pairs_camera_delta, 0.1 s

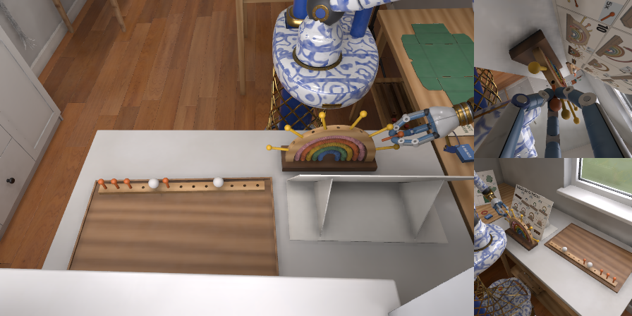R 449 -63 886, -84 31 45, -48 -3 -88, 3, tips 0 -7 146, 10 6 146, -8 4 147. Base. Camera 836, -4 -59 -81

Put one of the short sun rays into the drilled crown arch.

position x=-2 y=+1 z=+1 rotation rx=+0.2 ry=-0.1 rz=-0.3 grip=-3 thumb thumb_x=+0 thumb_y=+5 thumb_z=-2 index index_x=-7 index_y=-4 index_z=-4 middle middle_x=+9 middle_y=-3 middle_z=-5 | base forward=+0 left=+0 turn_left=+0.0
